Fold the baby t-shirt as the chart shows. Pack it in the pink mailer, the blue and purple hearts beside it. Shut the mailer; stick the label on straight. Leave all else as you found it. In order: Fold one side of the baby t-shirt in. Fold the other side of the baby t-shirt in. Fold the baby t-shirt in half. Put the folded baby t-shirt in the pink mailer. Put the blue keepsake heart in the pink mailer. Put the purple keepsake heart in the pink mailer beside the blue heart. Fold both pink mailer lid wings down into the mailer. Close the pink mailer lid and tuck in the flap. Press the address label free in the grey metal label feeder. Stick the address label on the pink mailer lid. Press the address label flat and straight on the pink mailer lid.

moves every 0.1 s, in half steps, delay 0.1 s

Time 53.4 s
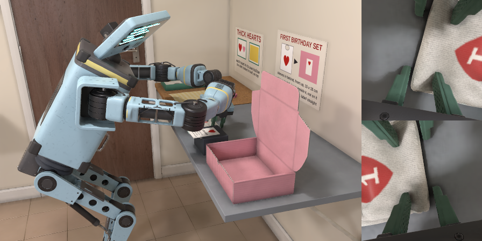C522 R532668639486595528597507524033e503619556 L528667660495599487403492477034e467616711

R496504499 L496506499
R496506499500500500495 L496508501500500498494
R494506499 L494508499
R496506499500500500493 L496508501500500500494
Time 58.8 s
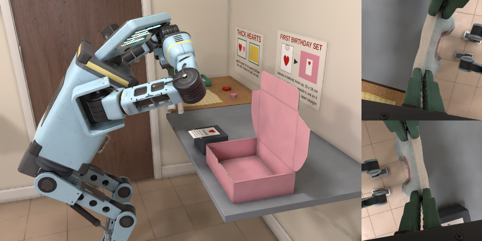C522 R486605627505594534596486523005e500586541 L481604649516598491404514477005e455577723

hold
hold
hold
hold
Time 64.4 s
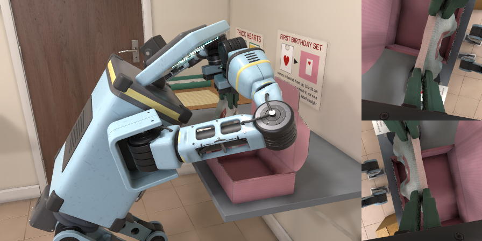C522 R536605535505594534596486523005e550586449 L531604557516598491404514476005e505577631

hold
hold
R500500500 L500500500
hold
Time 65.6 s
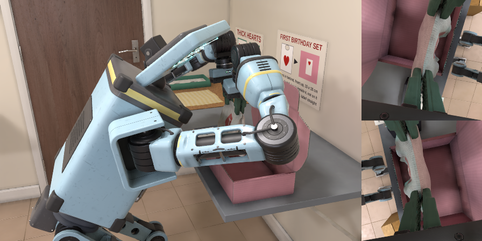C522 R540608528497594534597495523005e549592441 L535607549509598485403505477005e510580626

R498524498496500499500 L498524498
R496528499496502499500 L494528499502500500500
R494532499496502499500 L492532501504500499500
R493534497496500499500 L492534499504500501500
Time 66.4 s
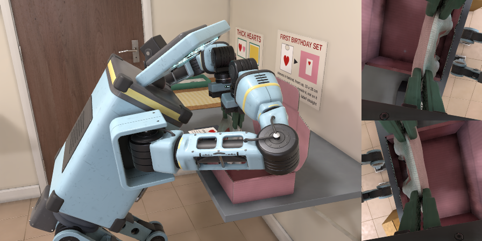C522 R538621526497596528597496523005e550598440 L533620548507599488403504477005e511586626

R487530496 L485530496500500502500
R485528494498500502500e498508490 L483528497499500504500
R485526496498500502500 L485526496
R487522498498500502500 L487524498501500504500
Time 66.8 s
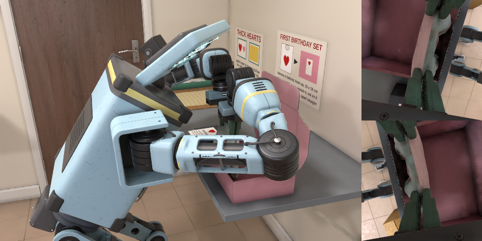C522 R535627526495596527597498523005e550601439 L530626547505599488403502477005e512589627

R495520497 L494520499500500502500
R504518497502500498500 L502516500501500496500
R511514502503500491500 L509514503503500491500
R515512504502500489500 L515512504503500491500
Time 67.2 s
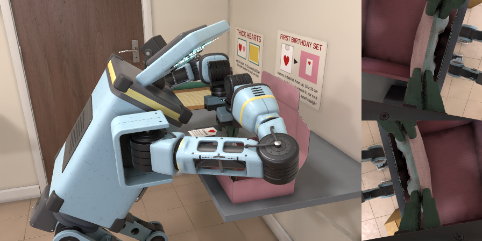C522 R534632525495596527597498523005e550603438 L529631547505599489403502476005e512592627

R519512505501500492500 L521512506503500491500
R527510505501500492500 L526512508503500491500
R532508507503500491500 L532508509503500491500
R536506508503500491500 L536506510502500489500
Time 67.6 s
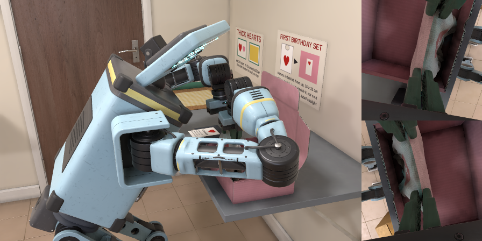C522 R538635526502596529597491523005e550604438 L533634548511599490403509477005e512593627

R532504507501500492500 L532504509501500492500
R517500503
hold
L500498500
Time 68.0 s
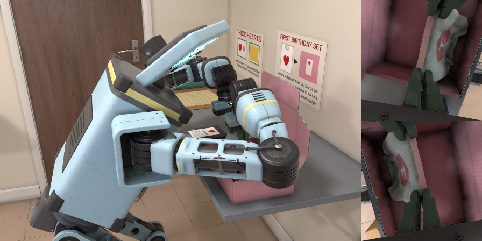C522 R544636528506595530596486523005e550605438 L539635550516598491404513477005e512593628

Le498488498
hold
hold
hold
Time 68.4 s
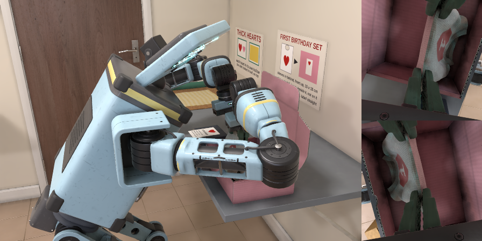C522 R544635528507595530596486523005e550605438 L539634550516598491404514477005e512592628

hold
hold
R513508502501502496500 L511508504501500496500
R523516506502502489500 L523516506502500489500
R527518505502500487500 L527518505504500489500
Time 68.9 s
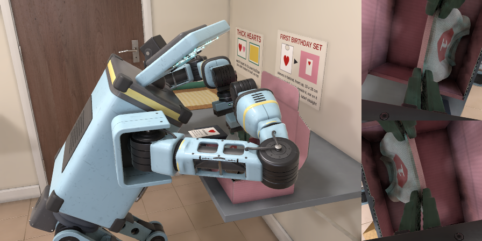C522 R546637528509595530596484522005e550605438 L541636550518598492404516477005e512592628

R525518506502500487500 L525518506504500489500
R525520506502500489500 L523520506502500487500
R523522506500500488500 L524522508502500487500
R523524504500500488500 L523522506502500489500
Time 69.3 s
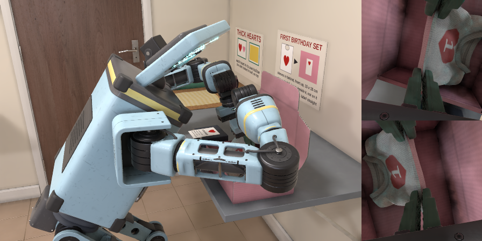C522 R552641530517593532594475522005e550608438 L546640551527596494406525477005e512594628

R523524504502500487500 L523524506504500489500
R523526504502502489500 L523526504504500487500
R523528504502502489500e498508500 L521528505502500489500
R523530506502500487500 L521530506502500489500
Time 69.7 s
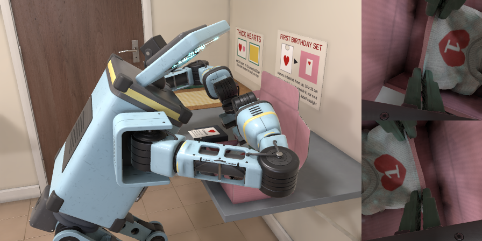C522 R556647531525591532592467522005e550611438 L551646552535594496408533478005e512597628

R521530505500500488500 L521532506502500489500
R519530503500502490500 L517532505502500489500
R517528503502502489500 L515526504502500489500
R513526502501500492500 L511524502503500491500
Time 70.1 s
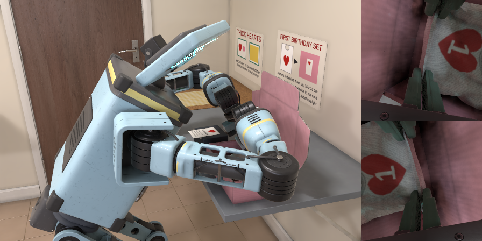C522 R561654532532589533589460521005e549614437 L556652554542591497411540478005e513601629

R510522500 L509522503
R508520501501500496500 L507520503501500496500
R506520501 L507520503
R504518501501500496500 L504518501502500498500
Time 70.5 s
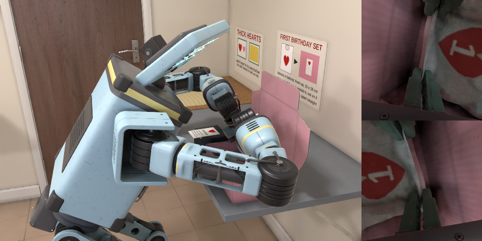C522 R563659532536587534587456521005e549617437 L558657554545589498413544479005e513604629

R504514501 L502514502502500498500
R502508500 L502508502
hold
hold
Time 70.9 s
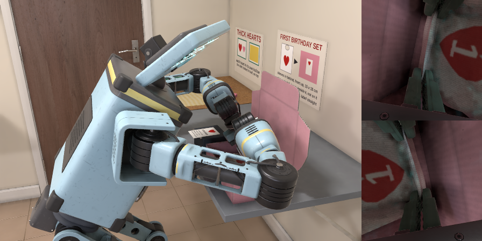C522 R564661533537586534587455521005e548619437 L558660554546589499413545479005e513606628

hold
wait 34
R500500500500500498510 L500500500500500500510
R500498500500500498507 L500500500500500500507
R500498500 L500498500
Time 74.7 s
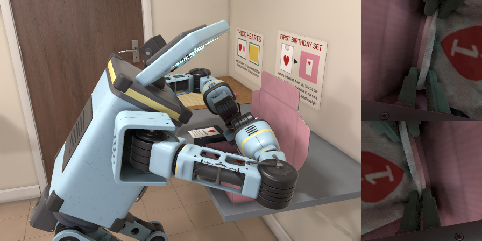C522 R564661533537586534586454521013e548619437 L558660554546589499413545479013e513606629

hold
R500500500500500500497
hold
R500500500500500500503
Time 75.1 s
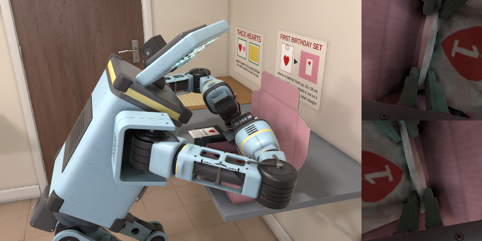C522 R564661533538586534586454521009e549619437 L558660554546589499413545479012e513606629

hold
R500500500500500500515 L500500500500500500512
R500498500 L500498500
R500494500 L500494500500500500506
R500490500 L500490500
R500486500 L500486500
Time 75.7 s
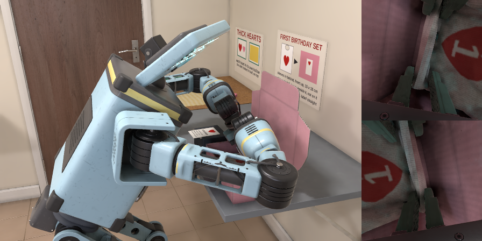C522 R564660533538586534586454521018e549619437 L558659554546589499413545479025e513606629

R500482500 L500482500e500486500
R500478500 L500478500e498478502
R500474500 L500474500e500482498
R500470500 L502470502e498482500
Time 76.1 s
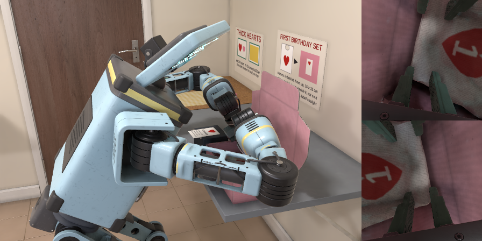C522 R564656532538586534586454521024e549617437 L558655554546589499413545479025e513603629

R500470500 L500470500
R500466498499502504505 L498468500498500502505
R493466493498506513500 L494468501495498509500
R487460486499510518505 L489464504492496514503
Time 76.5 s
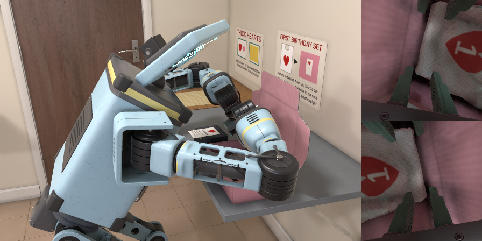C522 R564650532537587533587455520028e549613438 L558648554546589498413544479030e512599629

R482456479499512520500 L481460505491494516500
R477450471499512520503e496466487 L473454507491496516504
R472444464499510518500 L467450510490496514500
R467440459499510518504 L464448512492496515503
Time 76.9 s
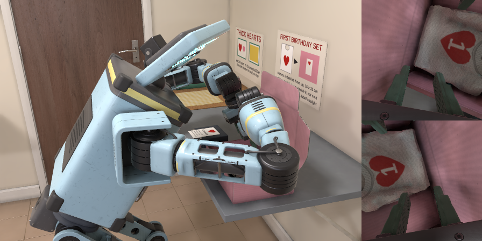C522 R560640528526592530594469513036e549607436 L554639555536593493409533474037e511595631

R464438457499510520500 L464444512492496515500
R472448464499508516500 L469454509492496512500
R487474482499504508500 L483478505497498507500
hold
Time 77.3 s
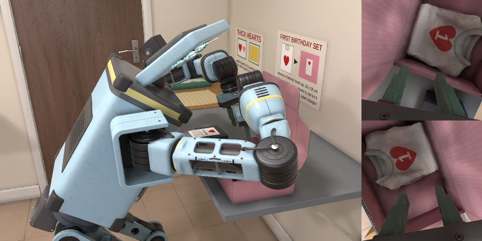C522 R553627519516595528598482506040e547601431 L546628558527596488407522469040e507591635

hold
R500500500
R502496489 L496500515498502502508
R507490470500498502500 L490502548494504503500e465510546
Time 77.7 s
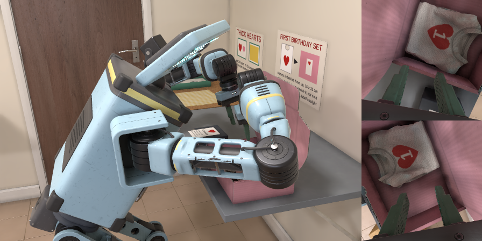C522 R553626519515595528598483506040e547601431 L546627558526596489407521469040e507591635

R511486456499496504497 L484502574493504505515e448518566
R512482449499496504500 L483504578493506507500e446524564
R514482449499494504500 L488506573493508507507e447522556
R514484449499494504500 L491506568493506505500e449522547
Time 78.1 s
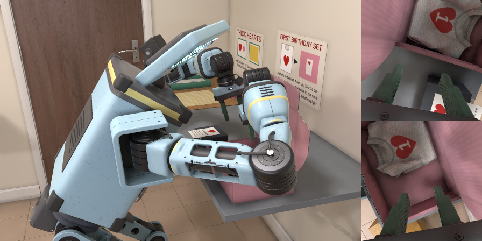C522 R555623510512595528599485508037e543601423 L543628572521596483405516472055e498595647

R514484449501496504500e476496464 L493508566493506505507e450520541
R512484449501496504500 L494510562493506507500e453518536
R512482449499496504496 L502510560493506507500
R514484451499496504500 L514516560493502507500
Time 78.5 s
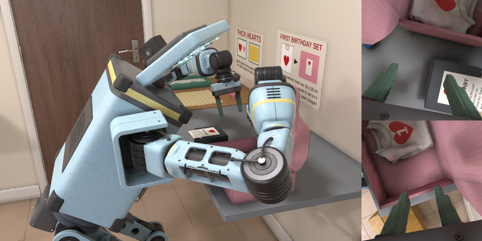C522 R558619499509595529599487512037e537600415 L541629586516596476404510476069e487599656

R514484451499494504500 L529520562493500505504
R514484449499494506500 L541526562493500505500
R514484449 L551530558493500505500
R512484449499496504500 L557532547493500507500
